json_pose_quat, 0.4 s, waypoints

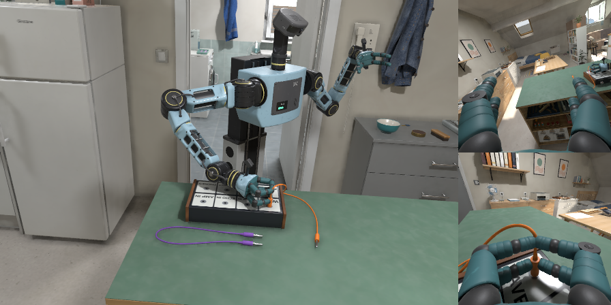R 421 -429 959, 96 24 -10, 25 -97 3, 0, tips 19 -4 108, 19 6 108, -19 11 108, -19 -10 108. L 312 346 1292, 72 -69 -7, -68 -67 -29, 112, tips 19 66 131, 19 -66 131, -19 -66 131, -19 66 131. Base. Camera 976 -1209 1534, -64 65 -41, 70 72 5
{"right": {"position": [0.421, -0.429, 0.959], "rotation": [0.072, -0.735, -0.102, -0.666], "gripper": 0.000, "thumb": [0.019, -0.004, 0.108], "index": [0.019, 0.006, 0.108], "middle": [-0.019, 0.011, 0.108], "ring": [-0.019, -0.010, 0.108]}, "left": {"position": [0.312, 0.346, 1.292], "rotation": [0.159, 0.630, -0.372, 0.663], "gripper": 0.112, "thumb": [0.019, 0.066, 0.131], "index": [0.019, -0.066, 0.131], "middle": [-0.019, -0.066, 0.131], "ring": [-0.019, 0.066, 0.131]}, "base": [0.000, 0.000, 0.000]}

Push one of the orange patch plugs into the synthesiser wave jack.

{"right": {"position": [0.421, -0.429, 0.961], "rotation": [0.072, -0.733, -0.101, -0.669], "thumb": [0.019, 0.000, 0.102], "index": [0.019, -0.004, 0.098], "middle": [-0.019, 0.000, 0.098], "ring": [-0.019, 0.000, 0.098]}}
